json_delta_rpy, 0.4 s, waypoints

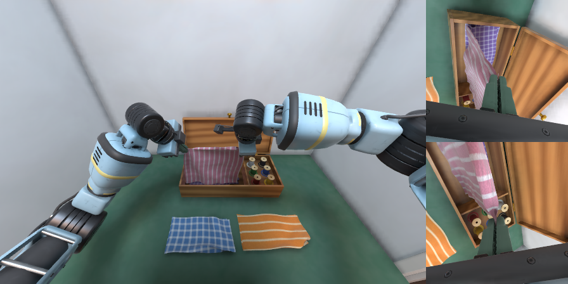R 557 -118 260, 47 -15 -87, 88 0 48, 2. L 558 108 258, 46 -28 -84, 88 -1 48, 2. Base. Head 0 38. Camera 152 0 609, 79 0 -62, 0 -100 0

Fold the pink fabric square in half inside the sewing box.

{"right": {"position": {"x": -4.6, "y": -0.4, "z": -9.8}, "rotation": {"roll": 0.0, "pitch": 0.2, "yaw": 0.0}, "grip": 0.00}, "left": {"position": {"x": -3.6, "y": -0.1, "z": -9.9}, "rotation": {"roll": 0.3, "pitch": 0.3, "yaw": 0.0}, "grip": 0.00}, "base": {"forward": -0.1, "left": 0.2, "turn_left": 0.0}, "head": {"pan": -0.1, "tilt": 0.0}}
